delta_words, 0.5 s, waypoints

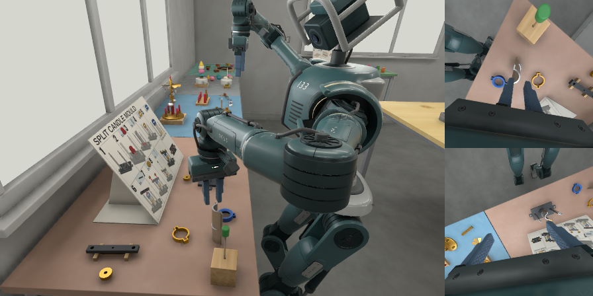R 69 165 1009, 1 100 0, -18 0 -98, 110. L -18 413 549, 1 100 0, -95 1 -32, 22. Base. Camera 558, 1 44 90, 100 -2 0

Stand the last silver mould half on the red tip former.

R right 0 L right 1 down 43 near 1 tipnear 1 ccw 1 B500500500
